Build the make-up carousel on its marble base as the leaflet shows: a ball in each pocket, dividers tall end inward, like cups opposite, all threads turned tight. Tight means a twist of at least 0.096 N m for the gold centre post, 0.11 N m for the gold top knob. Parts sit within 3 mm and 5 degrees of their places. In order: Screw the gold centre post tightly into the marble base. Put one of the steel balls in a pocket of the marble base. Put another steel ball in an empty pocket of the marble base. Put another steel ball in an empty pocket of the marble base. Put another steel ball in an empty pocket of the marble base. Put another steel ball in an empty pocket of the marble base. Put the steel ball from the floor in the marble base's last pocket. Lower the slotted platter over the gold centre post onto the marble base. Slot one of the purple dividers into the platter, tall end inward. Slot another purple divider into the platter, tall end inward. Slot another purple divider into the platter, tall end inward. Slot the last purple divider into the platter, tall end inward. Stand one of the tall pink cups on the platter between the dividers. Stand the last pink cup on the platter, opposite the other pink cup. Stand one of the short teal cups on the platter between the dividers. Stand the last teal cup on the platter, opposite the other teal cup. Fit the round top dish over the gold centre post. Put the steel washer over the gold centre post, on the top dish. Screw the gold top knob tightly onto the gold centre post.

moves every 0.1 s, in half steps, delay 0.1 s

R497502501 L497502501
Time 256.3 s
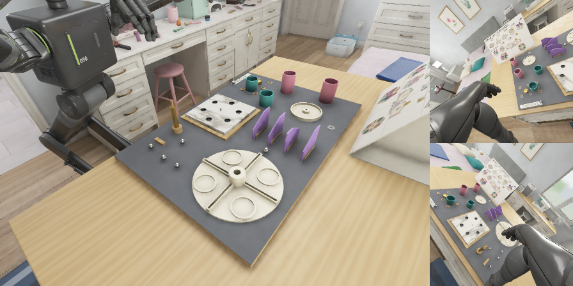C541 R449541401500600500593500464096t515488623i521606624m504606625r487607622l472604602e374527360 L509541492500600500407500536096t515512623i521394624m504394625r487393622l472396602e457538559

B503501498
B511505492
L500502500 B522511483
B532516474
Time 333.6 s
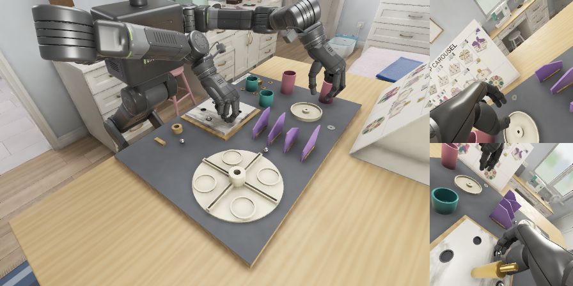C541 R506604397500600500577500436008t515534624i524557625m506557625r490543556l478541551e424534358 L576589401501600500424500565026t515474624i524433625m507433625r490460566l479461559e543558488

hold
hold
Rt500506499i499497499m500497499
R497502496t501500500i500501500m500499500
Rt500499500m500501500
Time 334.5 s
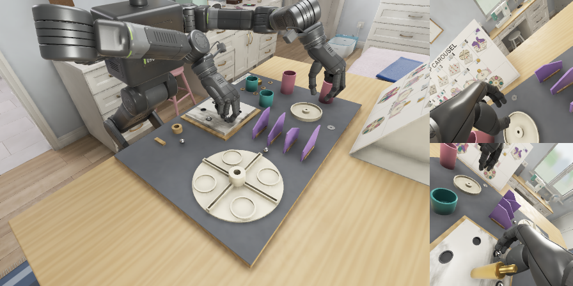C541 R506604397500600500576500435012t515532625i524559626m506559626r490543556l478541551e424534358 L576589401501600501424500565026t515474624i524433625m507433625r490460566l479461559e543558488

R536442444i500510500m500509500r500498506l501498505
R556446418t500495500r500499505
R569464402r500499503l500499503
R572498395r500500502l500500502
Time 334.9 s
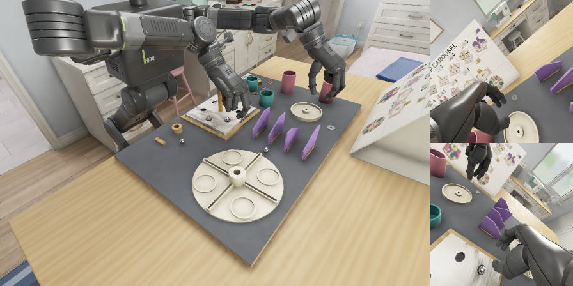C541 R513593388500600500576500435029t515524625i524569626m506568626r490541561l479539555e422531358 L576589401501600500424500565026t515474624i524433625m507433625r490460566l479461559e543558488

R571528397r500500502
R558550415r500500502l500500502
R545554435r500500502
R526546461r500500502l500500502
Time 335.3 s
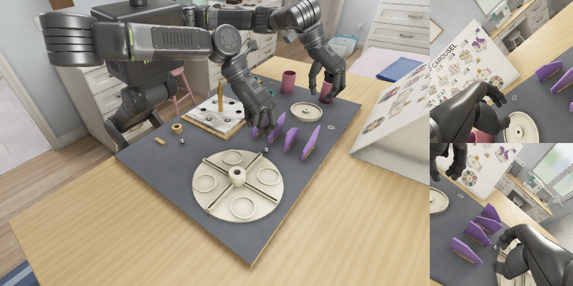C541 R527596369499600500576501435030t515524625i524570626m506569626r490541563l478539557e427538358 L576589401501600501424500565026t515474624i524433625m507433625r490460566l479461559e543558488

R512534481r500500502
R501520494l501500501
Rr500499501
R496504498
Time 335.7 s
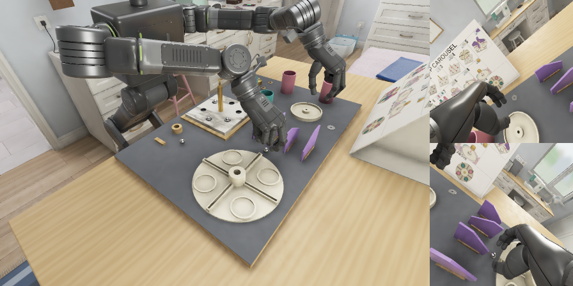C541 R531602364500600500576500435030t515524625i524570626m506569626r490541565l478539559e430542359 L576589401501600500424500565026t515474624i524433625m507433625r490460566l479461559e543558488

hold
hold
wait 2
R496500500
hold
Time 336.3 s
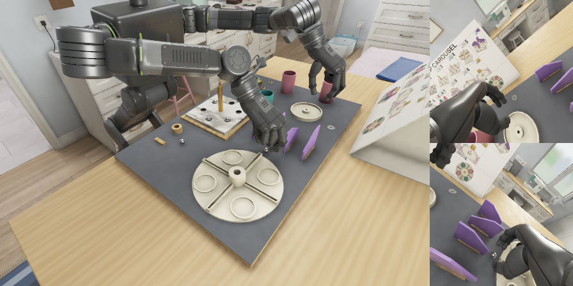C541 R531603364500600500576500435030t515524625i524570626m506569626r490540566l479539559e430542359 L576589401501600500424500565026t515474624i524433625m507433625r490460566l479461559e543558488

hold
hold
R498514499t500504500i500496500m500496500e545496527
R497526501t500506500i500494500m500494500e545498527
R496534500t500506500i500494500
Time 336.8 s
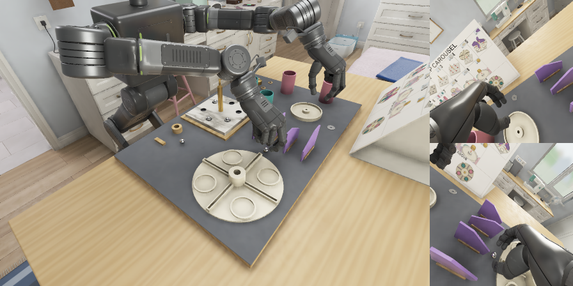C541 R531603364500600500576500435029t515525625i524569626m506569626r490540566l479539559e430542359 L576589401501600500424500565026t515474624i524433625m507433625r490460566l479461559e543558488

R496530500t500505500i500494500m500494500
R496520498t500505500i500494500m500494500
Rt500505500i500494500m500494500
Rt500506500i499493500m500494500
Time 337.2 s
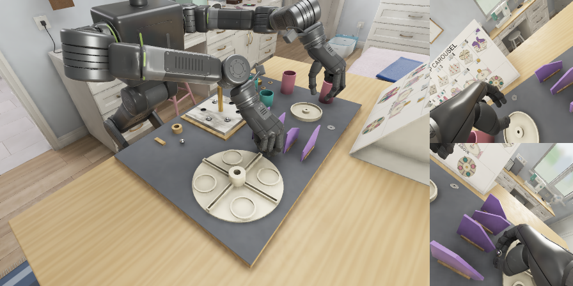C541 R531608364500600500576500435015t515531625i524561626m506561626r490540566l479539559e431544359 L576589401501600500424500565026t515474624i524433625m507433625r490460566l479461559e543558488

Rt500506499i499493499m500494499
Rt500504499i499498499m500498499
Rt500508497i499497498m500497498r500500499l500500499
Rt501513496i499496498m500496498r500500497l500500497
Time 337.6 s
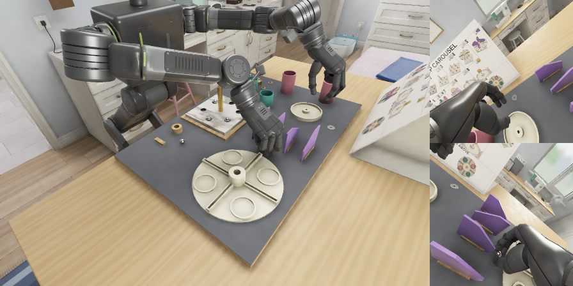C541 R531608364500600500576500435009t515532625i524557626m506556626r490540566l479539559e431544359 L576589401501600500424500565026t515474624i524433625m507433625r490460566l479461559e543558488

R496502498t501515495i499494498m499495497
R496488498r500500497
R496470500500498500500t501513496r500500497l501501498
R493440510500490500500i498492497l501501498
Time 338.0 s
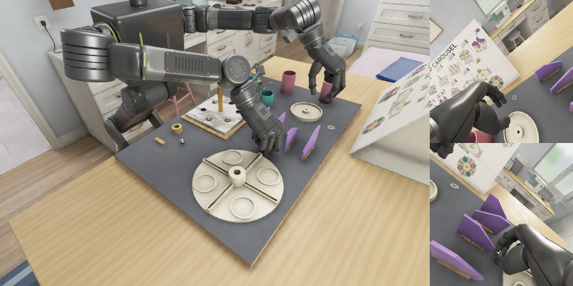C541 R531608364500600500576500435007t515534624i524558626m506556625r490540563l479539557e431544359 L576589401501600501424500565026t515474624i524433625m507433625r490460566l479461559e543558488

R488420523500478500500r500500497l501501498
R480416548500462500500r500500497l500500498
R472428571500448500500
R465450588500438500500r500501497l500500498
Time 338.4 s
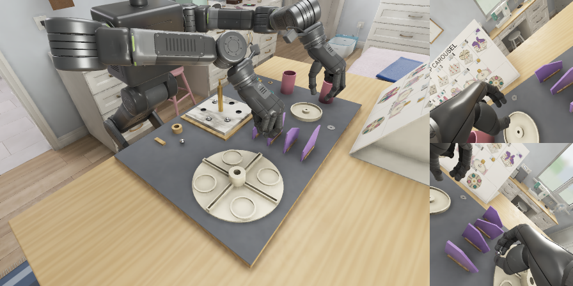C541 R530596367500600500582500443007t515535624i524558626m505556625r490540560l479540555e426538358 L576589401501600500424500565026t515474624i524433625m507433625r490460566l479461559e543558488

R463470593502432501500
R461496597502432501500
R464518596502432501500m501496499r499501499l500501499
R465540594502434501500e547514514
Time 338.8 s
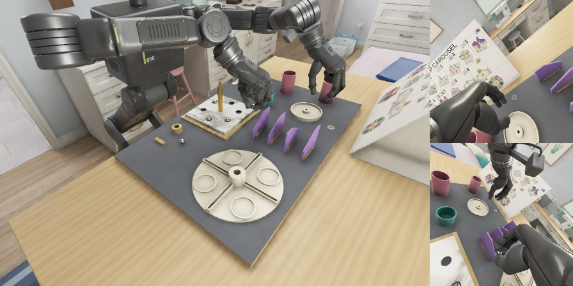C541 R523587387500600499599500487007t515535624i524558626m505556625r490541557l479540552e420537356 L576589401501600500424500565026t515474624i524433625m507433625r490460566l479461559e543558488

R467554589502440501500
R473566569502454501500r500502499l500501499
R478568549503468499500
R487558527
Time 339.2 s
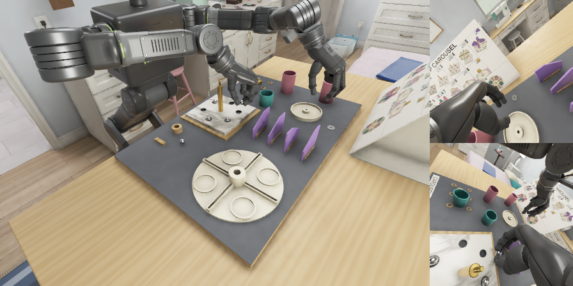C541 R517596405500600499596501526007t515535624i524558626m507556625r490542556l478542551e420542354 L576589401501600500424500565026t515474624i524433625m507433625r490460566l479461559e543558488

R492542512502494501500
R496522500
R496510498500500500500
R497504496
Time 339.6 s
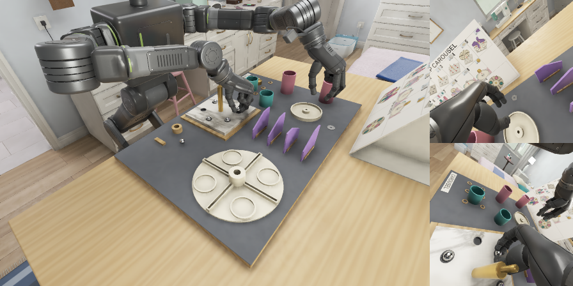C541 R516604409500600500594500534007t515534624i524558626m507556625r490543556l478542551e422547354 L576589401501600500424500565026t515474624i524433625m507433625r490460566l479461559e543558488

hold
hold
Rt500506498i499496499m500498499
R497502496t500501500i500501500m500499500
Rt500499500m500501500
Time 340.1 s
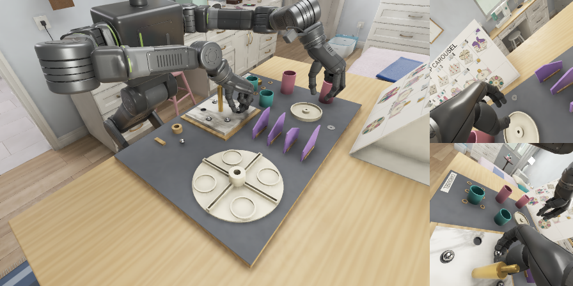C541 R516604409500600500594500533007t515534624i524558626m507556625r490543556l478542551e422547354 L576589401501600500424500565026t515474624i524433625m507433625r490460566l479461559e543558488

R497498496t500499500i500502500m500502500
R494488495t500498500i500502500m500503500
R486476488500502500500t500498500i500503500m500503500
R461470472500514500500t500492500i500508500m500510500r500498504l501498502
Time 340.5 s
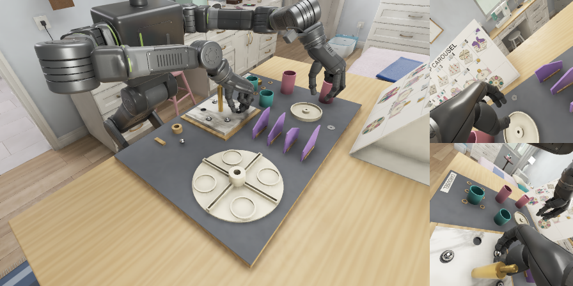C541 R516603408500600500594500533012t515532625i524560626m507558626r490543556l478542551e421547354 L576589401501600501424500565026t515474624i524433625m507433625r490460566l479461559e543558488

R436472453500528500500i500509500m500511500r500499504l500499503
R416484436500540500500m500508500r500498507l501498506e458466495
R406496429500550500500l500499503e453474497
R404504428500554500500r500500504e451480496
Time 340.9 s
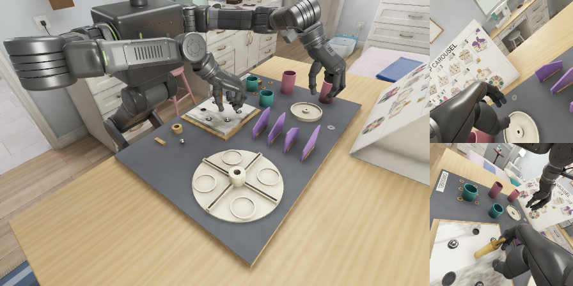C541 R505598401500600500598500518029t515525625i524569626m507569626r490541560l478541554e409543351 L576589401501600500424500565026t515474624i524433625m507433625r490460566l479461559e543558488

R406506429500556500500r500500502l501499503e458486499
R406506429500556500500r500500502l501499503e459486502
R406508429499552502500
R414510435499544502500r500500502l500500502
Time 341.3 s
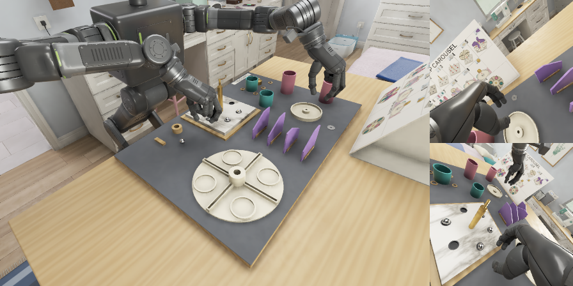C541 R489598389501600500599499485030t515524625i524570626m507569626r490541564l479539557e388544350 L576589401501600500424500565026t515474624i524433625m507433625r490460566l479461559e543559488

R429514445499532502500
R454520462501518503500
R473522478r500499500
R487518489
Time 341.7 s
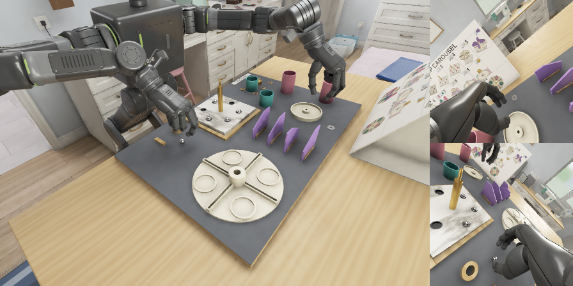C541 R474600378501600500591499459030t515524625i524570626m507569626r490541566l479539560e373548351 L576589401501600500424500565026t515474624i524433625m507433625r490460566l479461559e543559488

R494508495500500500500
R497502496
hold
hold
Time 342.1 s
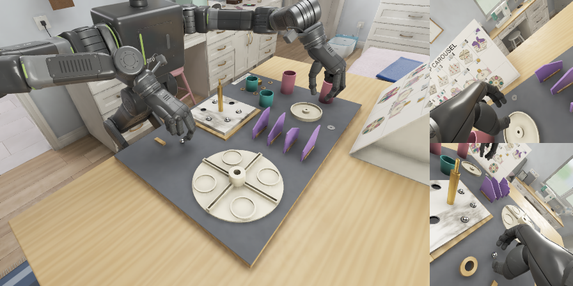C541 R472603377500600500590500457030t515524625i524570626m507569626r490540566l479539560e371549352 L576589401501600500424500565026t515474624i524433625m507433625r490460566l479461559e543559488

R497514496t500506500i500494500m500494500
R497528496
R497534496t500506500i500494500m500494500
R497530496t500505500i500493500m500494500
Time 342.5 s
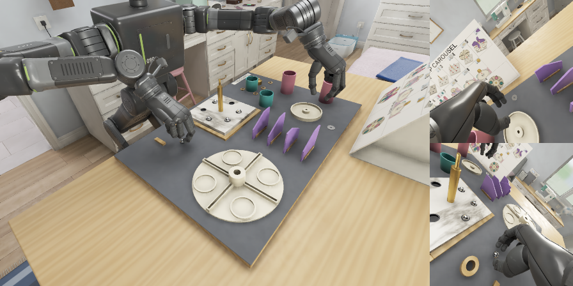C541 R472606377500600500590500457020t515529625i524565626m507564626r490540566l479539560e372550351 L576589401501600500424500565026t515474624i524433625m507433625r490460566l479461559e543559488

R497518496t500505500i500494500m500494500
R496510496t500505500i499493500m500494500
Rt500505500i499493500m500494500
Rt500502499i500496499m500498499
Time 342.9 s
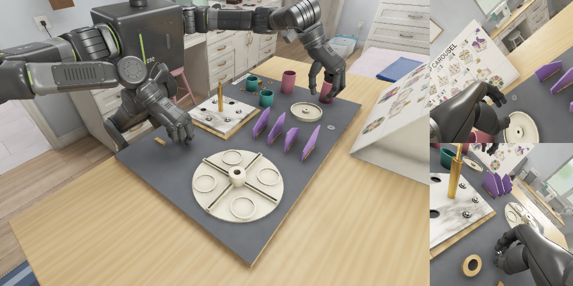C541 R472608377500600500590500457011t515532625i524559626m507559626r490540566l479539560e372552351 L576589401501600500424500565026t515474624i524433625m507433625r490460566l479461559e543559488

Rt500506498i499497498m499497498l500500499
Rt501511496i499496497m499495497r500500497l500500498
Rt502514496i498495498l501500497
R497500496m500495498r500500497
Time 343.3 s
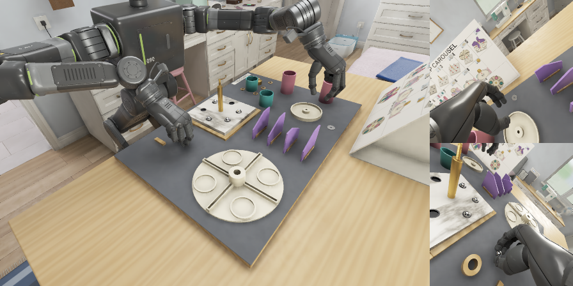C541 R472608377500600500590500457009t515533625i524557625m506557625r490540565l479539559e372552351 L576589401501600500424500565026t515474624i524433625m507433625r490460566l479461559e543559488

R499490497t501512496i499494498r500500497l501501497
R500478500r500500497
R505458513500506500500r500500497l500500498e580452493
R511446532500514500500r500500497l500500498e603438491
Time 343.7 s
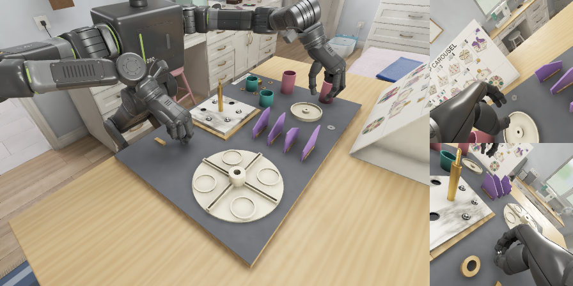C541 R472606377500600500590500457008t515534624i524557626m506557625r490540561l479540555e372551351 L576589401501600501424500565026t515474624i524433625m507433625r490460566l479461559e543559488

R522450560500524500500e646422494
R529470581500536500500r500501497l500501498
R533486595499542502500
R536492598500546500500
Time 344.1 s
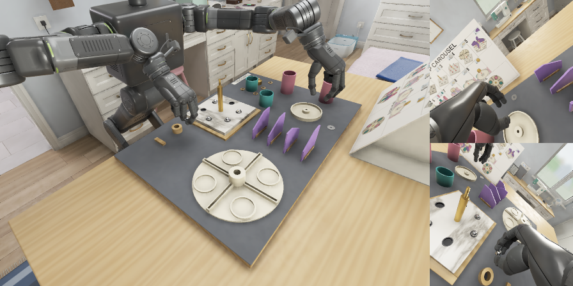C541 R476597388500600500583500444008t515534624i524557625m506557625r490540559l479540553e386542350 L576589401501600501424500565026t515474624i524433625m507433625r490460566l479461559e543559488

R534502597500544500500r499501499l500501499e735436570
R532512589500540500500e718452588
R525526571500528500500e679474584
R518538549503518499500r500502499l500501499
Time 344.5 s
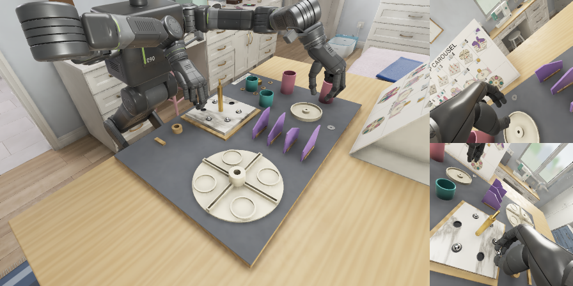C541 R484597409500600499561499421008t515534624i524557625m506557625r490541557l478541552e420533357 L576589401501600500424500565026t515474624i524433625m507433625r490460566l479461559e543558488

R506542523
R502532505
R499518497
hold
